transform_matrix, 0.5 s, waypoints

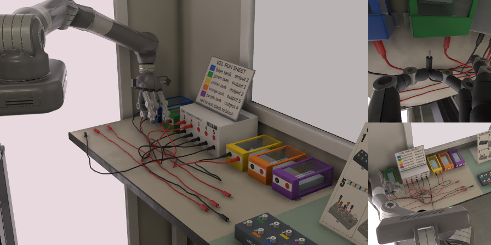R 430 485 837, -3 -32 -95, 38 -88 29, 0, tips 0 -13 158, 30 96 176, 0 8 160, -30 95 176. Base. Camera 293 -1493 1590, 13 92 -36, 99 -14 -1
matrix: 0.925 0.379 -0.027 0.430 0.351 -0.879 -0.322 0.485 -0.145 0.288 -0.946 0.837; gripper: 0.000; thumb: 0.000 -0.013 0.158; index: 0.030 0.096 0.176; middle: 0.000 0.008 0.160; ring: -0.030 0.095 0.176
base: 0.000 0.000 0.000

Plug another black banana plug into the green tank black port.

matrix: 0.925 0.380 -0.018 0.440 0.356 -0.883 -0.306 0.492 -0.132 0.276 -0.952 0.820; thumb: 0.000 -0.008 0.155; index: 0.030 0.095 0.176; middle: 0.000 0.000 0.155; ring: -0.030 0.095 0.177
